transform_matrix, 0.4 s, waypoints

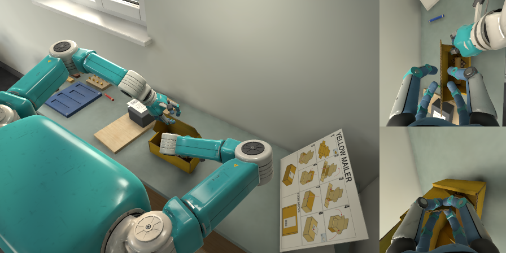R 482 -97 937, 67 -3 -74, -46 76 -45, 2, tips 0 -9 121, 9 0 122, 0 7 122, -8 0 122. L 460 -8 1082, 46 -37 -81, -74 -66 -11, 32, tips 0 22 123, 23 0 123, 0 -23 123, -22 0 123. Base. Camera -54 -404 1699, 59 36 -72, 55 -83 3
right matrix: -0.578 -0.465 0.671 0.482 -0.647 0.762 -0.030 -0.097 -0.498 -0.451 -0.741 0.937; gripper: 0.002; thumb: 0.000 -0.009 0.121; index: 0.009 0.000 0.122; middle: 0.000 0.007 0.122; ring: -0.008 0.000 0.122
left matrix: 0.493 -0.740 0.457 0.460 -0.651 -0.662 -0.370 -0.008 0.577 -0.115 -0.809 1.082; gripper: 0.032; thumb: 0.000 0.022 0.123; index: 0.023 0.000 0.123; middle: 0.000 -0.023 0.123; ring: -0.022 0.000 0.123
base: 0.000 0.000 0.000

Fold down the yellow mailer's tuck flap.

right matrix: -0.578 -0.463 0.672 0.483 -0.646 0.763 -0.030 -0.097 -0.499 -0.451 -0.740 0.936; gripper: 0.000; thumb: 0.000 0.000 0.116; index: -0.007 -0.001 0.112; middle: 0.001 -0.007 0.114; ring: 0.009 -0.001 0.111
left matrix: 0.491 -0.746 0.449 0.473 -0.657 -0.656 -0.371 -0.019 0.571 -0.113 -0.813 1.057; gripper: 0.020; thumb: 0.000 0.015 0.123; index: 0.017 0.000 0.123; middle: 0.000 -0.018 0.123; ring: -0.015 0.000 0.123
base: 0.000 0.000 0.001
